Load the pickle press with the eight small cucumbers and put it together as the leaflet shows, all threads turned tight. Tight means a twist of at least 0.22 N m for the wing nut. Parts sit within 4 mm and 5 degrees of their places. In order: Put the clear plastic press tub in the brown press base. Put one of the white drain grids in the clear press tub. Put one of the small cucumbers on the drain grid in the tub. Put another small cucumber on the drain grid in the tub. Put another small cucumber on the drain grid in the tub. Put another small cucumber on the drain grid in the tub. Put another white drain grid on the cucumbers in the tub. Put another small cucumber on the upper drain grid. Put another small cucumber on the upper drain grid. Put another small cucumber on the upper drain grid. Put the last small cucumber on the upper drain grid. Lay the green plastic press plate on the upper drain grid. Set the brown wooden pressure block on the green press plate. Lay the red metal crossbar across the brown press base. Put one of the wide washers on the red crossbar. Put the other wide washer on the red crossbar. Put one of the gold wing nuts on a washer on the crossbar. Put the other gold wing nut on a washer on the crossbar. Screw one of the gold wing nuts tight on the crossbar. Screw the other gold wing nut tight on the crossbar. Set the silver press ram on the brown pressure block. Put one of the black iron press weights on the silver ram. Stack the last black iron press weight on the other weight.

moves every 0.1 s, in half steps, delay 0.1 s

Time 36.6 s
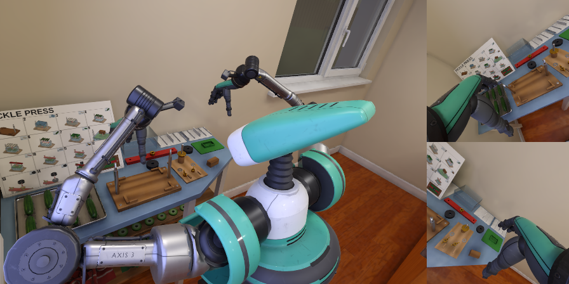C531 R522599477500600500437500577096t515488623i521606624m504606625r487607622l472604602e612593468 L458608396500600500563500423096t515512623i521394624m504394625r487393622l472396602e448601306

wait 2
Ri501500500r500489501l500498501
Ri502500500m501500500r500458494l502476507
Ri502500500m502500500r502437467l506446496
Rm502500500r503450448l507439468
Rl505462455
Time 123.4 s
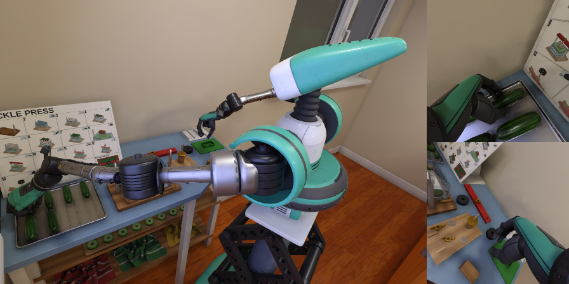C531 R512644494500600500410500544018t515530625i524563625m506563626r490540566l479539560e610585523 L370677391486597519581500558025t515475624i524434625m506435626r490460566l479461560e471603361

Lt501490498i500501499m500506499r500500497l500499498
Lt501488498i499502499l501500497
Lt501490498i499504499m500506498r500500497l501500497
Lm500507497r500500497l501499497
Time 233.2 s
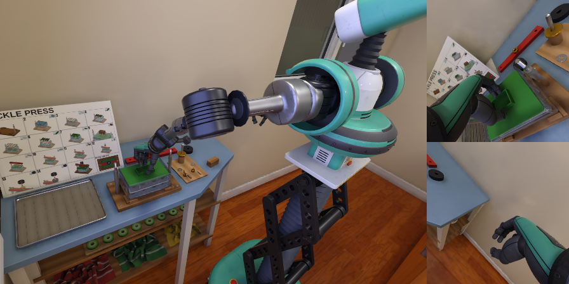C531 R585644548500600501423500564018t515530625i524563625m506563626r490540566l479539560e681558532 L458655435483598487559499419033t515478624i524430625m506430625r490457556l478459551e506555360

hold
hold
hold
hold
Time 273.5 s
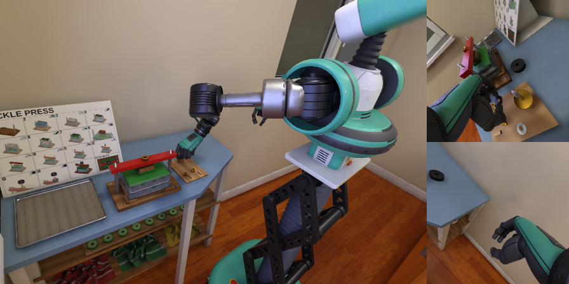C531 R585644548500600500423500564018t515530625i524563625m506563626r490540566l479539560e682558532 L493663471500600500577500564009t518470606i518437609m506456564r490458558l478459553e504570416

L487414487500502500500e480456463
L477430475500514500500e481460453
L468446470500526498500e483462441
L462458462500534498500
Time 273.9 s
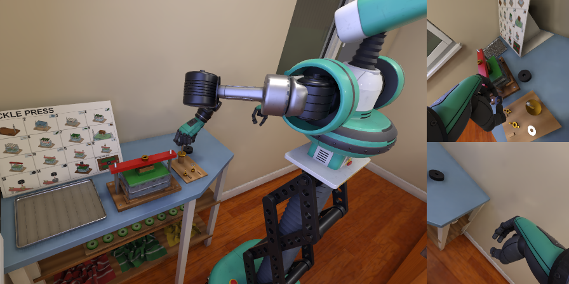C531 R585644548500600500423500564018t515530625i524563625m506563626r490540566l479539560e682558532 L490644468500600500581500558009t518470606i518437609m506456564r490458557l478459553e499558405

L456468456500538500500
L447474451500538500500
L441480445498538500500t500498499i501506497r500499500
L439484441500538500500
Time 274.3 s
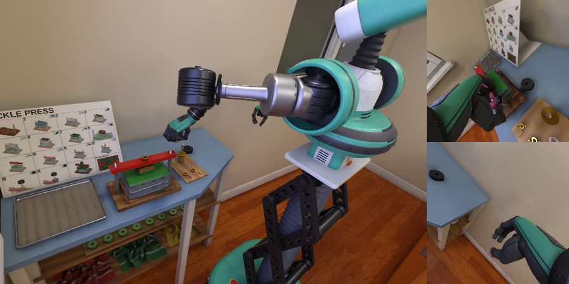C531 R585644548500600500423500564018t515530625i524563625m506563626r490540566l479539560e682558532 L480638458500600500594500533009t518470606i518437609m506456564r490458557l478459553e498553386

L437484441500538500500
L437484441500538502500
L439482441500538502500
L439484441500536500500
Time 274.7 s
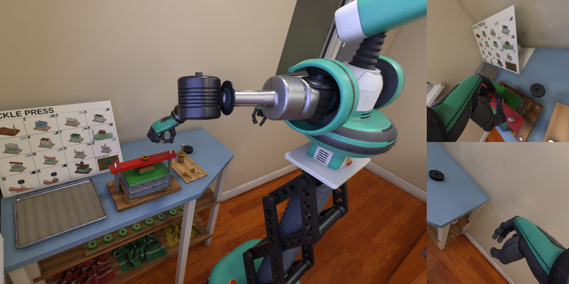C531 R585644548500600500423500564018t515530625i524563625m506563626r490540566l479539560e682558532 L468635447500600500600500509010t518471607i518437608m506456564r490458558l478459553e501552371

L437484441500536500500
L437484441500538500500
L439484441500538500500
L439482443500538500500
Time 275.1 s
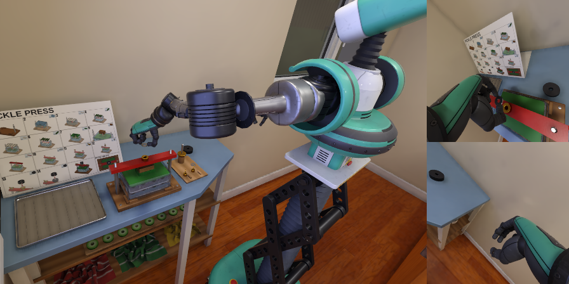C531 R585644548500600500423500564018t515530625i524563625m506563626r490540566l479539560e682558532 L454631435500600500598500481010t518471607i518437608m506456564r490458558l478459553e508552355

L441484443500540500500
L447490451500540500500
L456500458500536500500
L460522464500528500500
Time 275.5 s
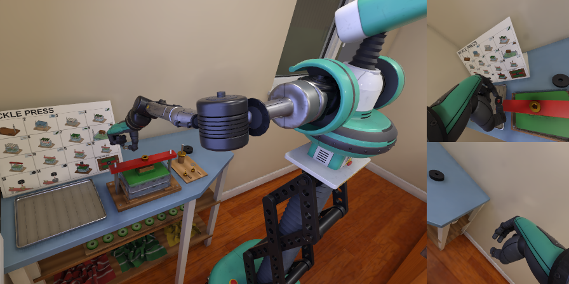C531 R585644548500600500423500564018t515530625i524563625m506563626r490540566l479539560e682558532 L441628423501600500589499454010t518471607i518437608m506456564r490458558l478459553e513552348

L464544468500518500500
L477552479
L491548490
L498528496
